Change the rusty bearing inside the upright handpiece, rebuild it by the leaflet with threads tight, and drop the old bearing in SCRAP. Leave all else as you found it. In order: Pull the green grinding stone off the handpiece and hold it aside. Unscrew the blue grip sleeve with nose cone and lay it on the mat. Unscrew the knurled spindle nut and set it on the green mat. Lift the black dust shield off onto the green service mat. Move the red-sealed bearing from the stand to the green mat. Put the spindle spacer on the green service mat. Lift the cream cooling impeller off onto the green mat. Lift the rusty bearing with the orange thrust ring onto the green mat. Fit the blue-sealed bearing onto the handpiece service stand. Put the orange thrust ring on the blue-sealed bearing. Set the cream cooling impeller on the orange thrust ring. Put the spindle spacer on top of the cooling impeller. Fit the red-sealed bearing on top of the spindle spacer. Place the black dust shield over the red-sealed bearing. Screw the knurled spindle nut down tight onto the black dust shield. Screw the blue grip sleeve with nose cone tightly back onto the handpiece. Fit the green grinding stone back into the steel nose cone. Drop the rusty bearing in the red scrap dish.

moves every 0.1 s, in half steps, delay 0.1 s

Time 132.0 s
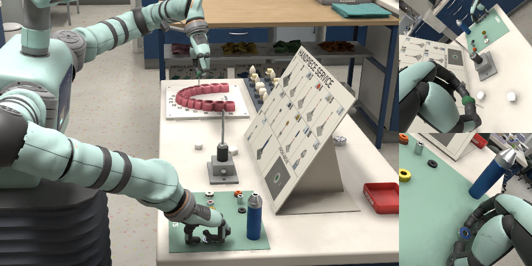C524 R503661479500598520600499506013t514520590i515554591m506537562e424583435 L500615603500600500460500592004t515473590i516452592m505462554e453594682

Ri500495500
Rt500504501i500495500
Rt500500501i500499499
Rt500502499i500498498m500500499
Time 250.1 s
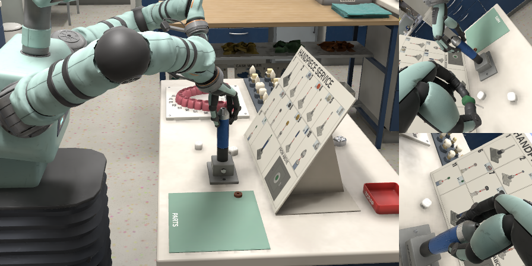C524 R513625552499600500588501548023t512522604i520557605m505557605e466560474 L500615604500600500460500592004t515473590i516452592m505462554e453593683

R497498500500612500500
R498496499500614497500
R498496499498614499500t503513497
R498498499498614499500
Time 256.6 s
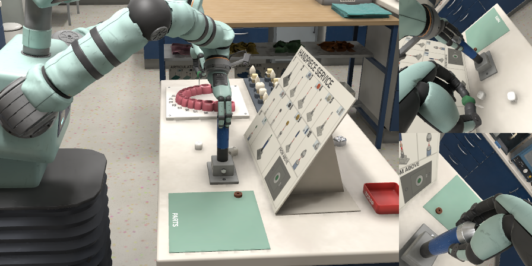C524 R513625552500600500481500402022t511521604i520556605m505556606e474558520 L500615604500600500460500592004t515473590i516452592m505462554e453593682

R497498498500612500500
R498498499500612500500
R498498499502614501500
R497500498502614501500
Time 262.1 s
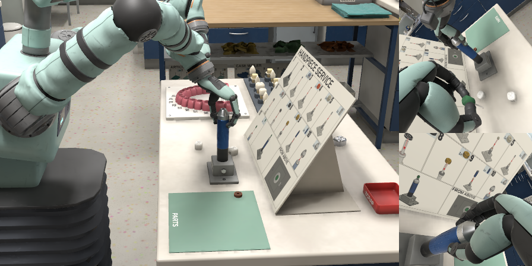C524 R513626552500600501578500437023t512521604i520556605m505557604e470551502 L500615604500600500460500592004t515473590i516452592m505462554e453593682

R497498498500582500500
R498498496499582502500
R498498496499584502500t504510498i499495499m500495499
R497498498498584499500t506509498
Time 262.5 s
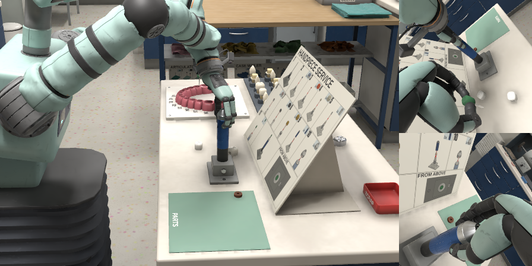C524 R513626552500600500524500403022t509522604i521556605m505557604e472554515 L500615604500600500460500592004t515473590i516452592m505462554e453593683

R497498498498580499500t508511498i498495499
R497498498500564500500t508512497i498494498m499493498
R497498498500546500500t506510498i498495498m499495498
R498498496500526500500t502503499i500498499m500498499
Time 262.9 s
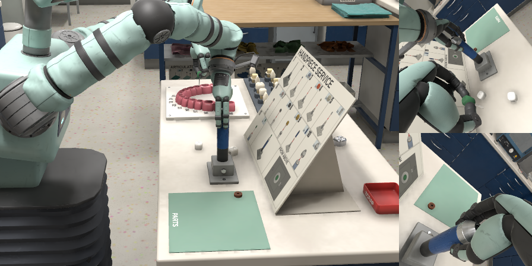C524 R513626552500600500475500403022t509522604i521557605m505557605e474559521 L500615604500600500460500592004t515473590i516452592m505462554e453593683

Rt500499500i501500500m501502500
Rt500498500i500501500m501502500
Rt500498500i500502500m500503500
Rt501498500i500502500m500503500
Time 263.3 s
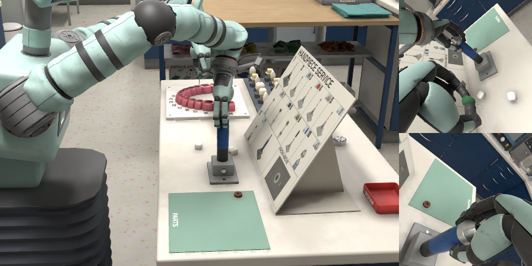C524 R513626552500600500472500404026t509520604i521558605m506559605e475559521 L500615604500600500460500592004t515473590i516452592m505462554e453593683

Rt501494500i500507500m500506500
Rt502495500i499506500m500504500
Rt503496500
hold
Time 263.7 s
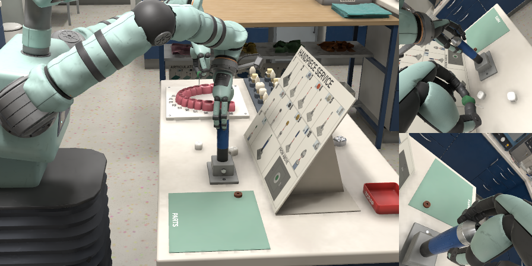C524 R513626552500600500472500404037t511515604i521564605m506564605e475559521 L500615604500600500460500592004t515473590i516452592m505462554e453593683

R498496499501498498500
R498496499501484498500
R497498498500466500500
R497498498500446500500
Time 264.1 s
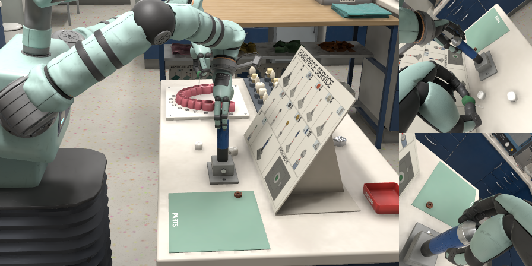C524 R513626552500600500484500401037t512515604i520565605m506564605e474558520 L500615604500600500460500592004t515473590i516452592m505462554e453593683

R497496498500432500500
R495496497500426500500
R497496498500428500500
R498498496500442500500
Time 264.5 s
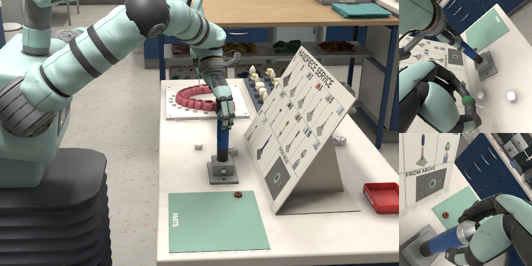C524 R513626552500600499538500407037t512515604i520565605m506564605e471553514 L500615604500600500460500592004t515473590i516452592m505462554e453593683

R498498496500458500500
R498498499502476501500
hold
hold
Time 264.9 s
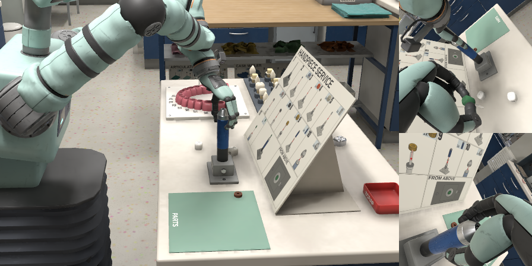C524 R513626552500600500556500417037t512515604i520565605m506564605e471552510 L500615604500600500460500592004t515473590i516452592m505462554e453593683

R497496498501502498500
R500494497t501503500i500497500m500498500
R500494497500502500500t501505500i500495500m500496500
hold
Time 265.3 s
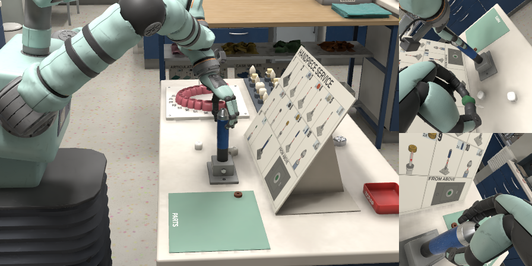C524 R513625552500600500555500416034t513516604i520562605m506563605e470551510 L500615604500600500460500592004t515473590i516452592m505462554e453593683

Ri500495500m500496500
Rt500503500i500495500m500496500
R497498498t500503500i500495500m500496500
Ri500495500m500496500
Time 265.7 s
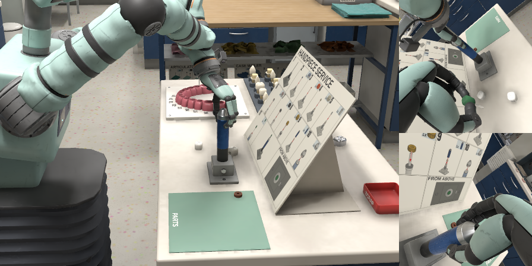C524 R513625552500600500555500416025t513520604i521557606m506558605e470551510 L500615604500600500460500592004t515473590i516452592m505462554e453593683

Ri499498500m500499500
Rt501513497i498493498m499495498
Rt502523493i498489496m499490496
R497498498500502500500t502525491i498487495m499489495
R497498498500508500500t502525491i498486496m500488496
R497496498500516500500i498486496
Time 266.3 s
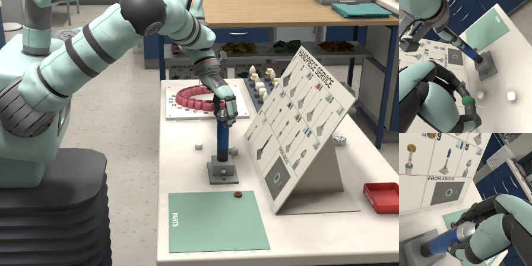C524 R513626552500600500553500415021t513522604i520556605m505557604e471552510 L500615604500600500460500592004t515473590i516452592m505462554e453593683

R497496498500526500500
R497498498501536498500m499487495
R497498498501538498500
R495498497500538500500
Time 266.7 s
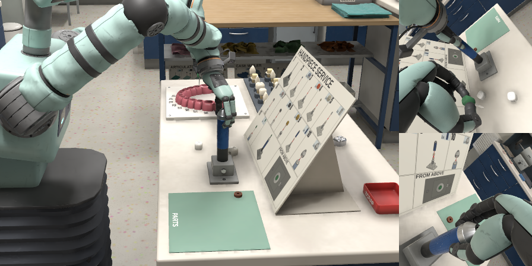C524 R514625552501600500531500405021t509522604i521554605m506557605e471553515 L500615604500600500460500592004t515473590i516452592m505462554e453593683

R495498497500540500500t507525491
R492496497500540500500e512520518
R492496497500538500500t511525491i497489496
R494498498500538500500
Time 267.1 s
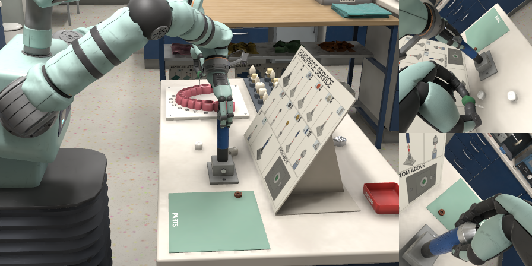C524 R514625552501600500503500400020t507523603i521554605m506557605e473556518 L500615604500600500460500592004t515473590i516452592m505462554e453593683

R494498498500532500500
R494496498500524500500
Rt513524491i497488496m499486494
hold
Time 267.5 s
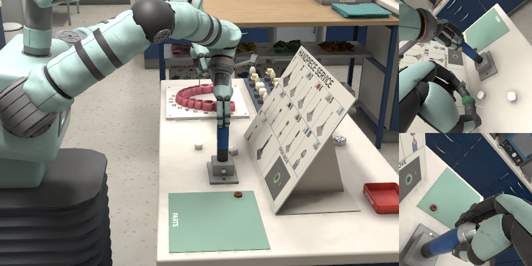C524 R514625552501600500486500401020t507523603i521554605m506557605e474558520 L500615604500600500460500592004t515473590i516452592m505462554e453593683

Rt514525491
hold
Rt511519494i498490497m499489496
Rt504507499i499497499m500496499
Rt499500500i500501500m500501500
Rt500499500m500501500
Rt500498500i499502500m500502500
R497498498t500498500i499502500m500502500
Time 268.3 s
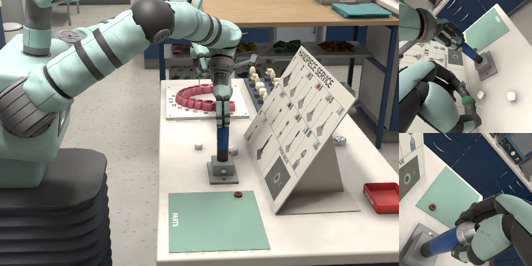C524 R513625552500600500485500401025t507521604i522557606m506560605e474558520 L500615604500600500460500592004t515473590i516452592m505462554e453593683

Rt501494500i499506500m500505500
Rt503493500i499508499m500506500
Rt504495501m500503500
Rt504497501i499503500m500501500
hold
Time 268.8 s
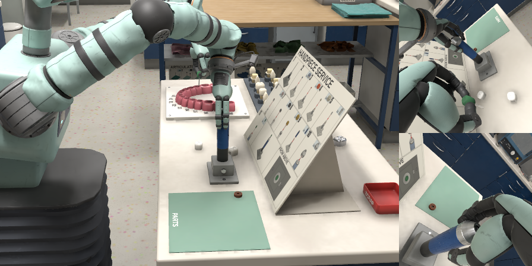C524 R513625552500600500485500401038t510515604i520565605m506565605e474558520 L500615604500600500460500592004t515473590i516452592m505462554e453593683

Rt502500500
hold
hold
R497498498500480500500
R497498498500458500500
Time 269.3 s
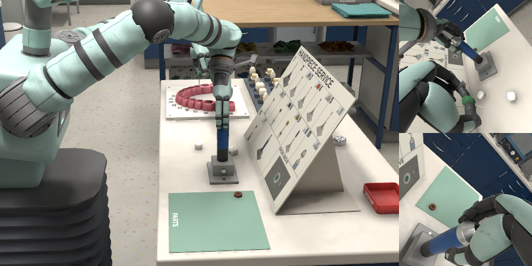C524 R513625552500600500487500401038t512514604i520565605m506564605e473557520 L500615604500600500460500592004t515473590i516452592m505462554e453593683

R497496498500434500500
R497496498500416500500
R497496498500426500500
R497496498502446501500
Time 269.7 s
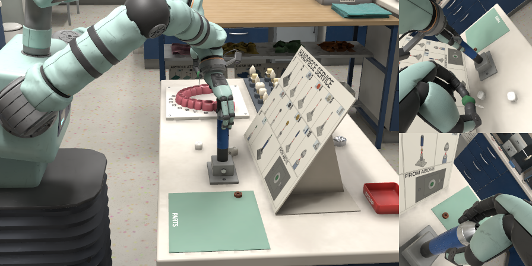C524 R513625552500600499538499408038t512514604i520565605m506564605e471552512 L500615604500600500460500592004t515473590i516452592m505462554e453593683

R498498499502472501500
R500498497500492500500
hold
hold
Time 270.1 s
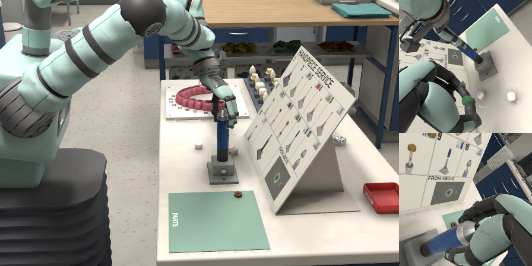C524 R513626552500600500555500417038t512514604i520565605m506564605e471552510 L500615604500600500460500592004t515473590i516452592m505462554e453593683

hold
hold
R498496496
hold
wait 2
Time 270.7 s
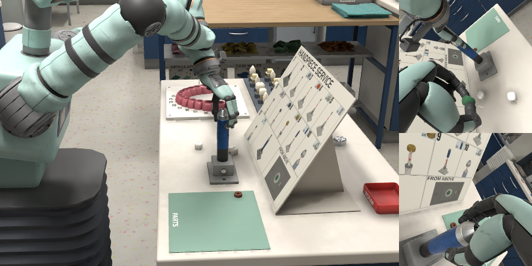C524 R513625552500600500555500416038t512514604i520565605m506564605e470552510 L500615604500600500460500592004t515473590i516452592m505462554e453593683

R497498498501500498500
Rt501503500i500497500m500497500
Rt501505500i500495500m500495500
R500496497i500495500m500495500
Rt500504500i500495500m500495500
